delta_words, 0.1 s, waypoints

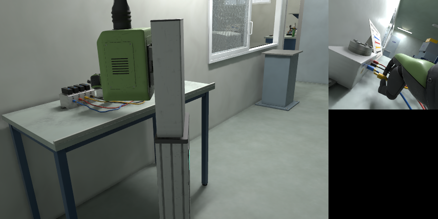R -324 438 1661, 11 85 51, 58 -47 66, 3, tips 17 33 106, 18 58 107, 6 45 63, -10 43 56. Base. Camera 1343, -1 32 95, 100 4 0

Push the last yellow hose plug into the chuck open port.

R left 7 down 10 away 6 tipnear 2 ccw 1 tipleft 1 close 3t502507496i502493496m500500500r500500500 B500500500
